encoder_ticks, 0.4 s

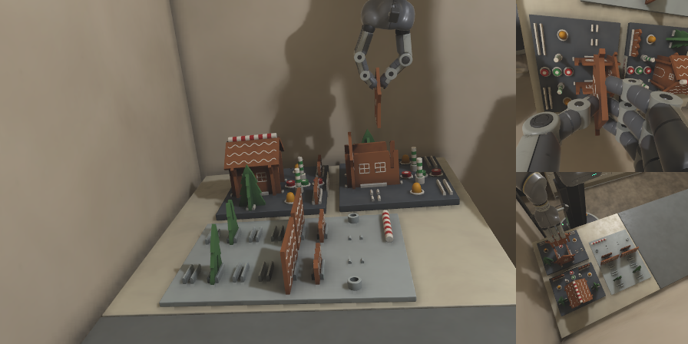R joints 43 14 2 119 0 43 -54, 457 -300 265, 21 -2 -98, 97 -11 21, 2, tips 0 -15 176, 30 11 178, 0 11 178, -30 11 178. Torso joints 884. Base. Camera 650 856 446, 9 -95 -30, -99 -5 -13
2535,2212,2071,3398,2045,2540,1433,2,0,-15,176,30,11,178,0,11,178,-30,11,178,884,0,0,2048

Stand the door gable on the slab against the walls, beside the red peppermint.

2571,2258,2070,3437,2098,2451,1387,0,0,-4,172,30,5,175,0,6,176,-30,4,176,884,0,0,2048
